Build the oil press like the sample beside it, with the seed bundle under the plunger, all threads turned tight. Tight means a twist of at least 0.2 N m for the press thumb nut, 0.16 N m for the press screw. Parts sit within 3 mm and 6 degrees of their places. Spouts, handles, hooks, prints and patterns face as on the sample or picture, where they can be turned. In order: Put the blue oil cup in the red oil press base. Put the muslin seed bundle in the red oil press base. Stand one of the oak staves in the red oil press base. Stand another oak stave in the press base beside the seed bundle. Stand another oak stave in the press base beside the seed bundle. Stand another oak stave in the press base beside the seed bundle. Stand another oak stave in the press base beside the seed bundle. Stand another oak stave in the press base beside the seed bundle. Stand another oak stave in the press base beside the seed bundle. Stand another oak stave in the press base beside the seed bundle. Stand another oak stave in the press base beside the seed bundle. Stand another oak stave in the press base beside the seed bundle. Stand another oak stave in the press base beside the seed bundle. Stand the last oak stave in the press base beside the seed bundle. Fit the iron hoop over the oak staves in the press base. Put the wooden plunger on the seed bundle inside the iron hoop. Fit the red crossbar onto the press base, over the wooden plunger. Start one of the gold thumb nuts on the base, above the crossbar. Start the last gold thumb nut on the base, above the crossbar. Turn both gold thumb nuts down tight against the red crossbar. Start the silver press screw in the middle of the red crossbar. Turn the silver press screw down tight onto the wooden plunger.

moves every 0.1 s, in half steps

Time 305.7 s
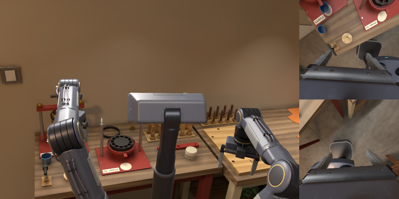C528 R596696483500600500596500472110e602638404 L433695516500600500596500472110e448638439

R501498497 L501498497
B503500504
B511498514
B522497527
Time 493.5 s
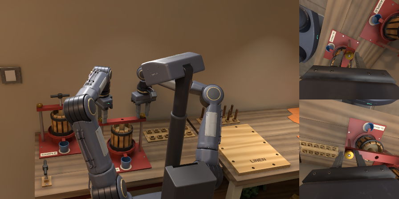C528 R505697573500600500422500438037e580655555 L459697559500600500432500573038e451639481

R501500497500444500463 L502498499500434500463
R501500497500470500500 L501498497500466500500
L501498497
L501498497500498500500
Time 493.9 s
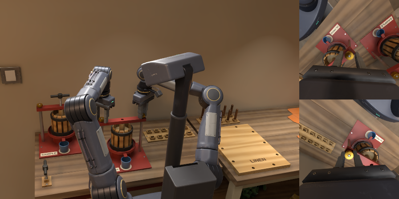C528 R505697573500600500441500419025e579657557 L459697558500600500413500549036e451638480

R502498499 L502498499
hold
hold
hold
R502498499500548500500 L503498498500548500500
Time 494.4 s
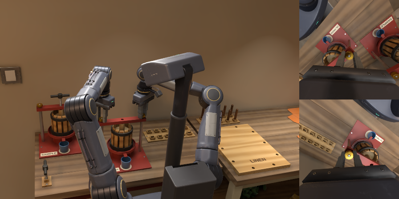C528 R505697573500600500438500422024e579657557 L458697559500600500415500552025e451639481

R502498499500594500500 L503498498500596500500
R502498499500610500500 L503498498502612499500
R502498499500612500500 L503498498502612499500
R502498499500616500500e496482481 L503498498500616500500
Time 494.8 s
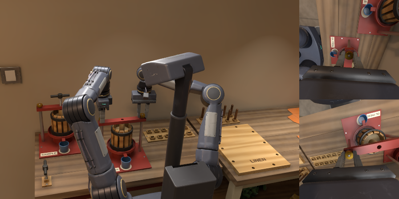C528 R505697573500600500402500482024e579652552 L458697559500600500470500595025e450639480

R502498499500614500500 L503498498500614500500
R502498499500614500500 L503498498500614500500
R502498499500614500500 L503498498500616500500
R502498499500612500500 L503498498500614500500
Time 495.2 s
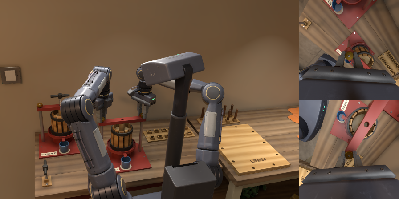C528 R505697573500600500429500570024e578649547 L458697559500600500561500579025e448639480

R502498499500612500500 L503498498500614500500
R503498498500612500500 L502498496500614500500
R503498498500614500500e493492486 L502498496500616500500
R503498498500614500500 L502498496500614500500
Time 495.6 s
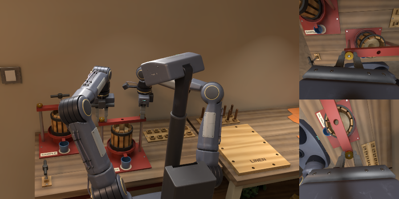C528 R505697573500600500505500600024e577646542 L458697559500600501600500507025e447640481

R503498498500612500500 L502498496498612501500
R503498498500614500500 L502498496498616501500
R503498498500610500500 L502498496500612500500
R503498498500614500500 L502498496500616500500e483508504
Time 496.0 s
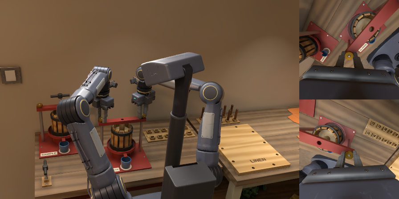C528 R505697573500600500578500562024e575643538 L459697559500600500571500430025e445641481

R503498498500612500500 L502498496500614500500
R502498496500614500500 L502498496500614500500
R502498496500608500500 L502498496500608500500
R502498496500590500500 L502498496500592500500
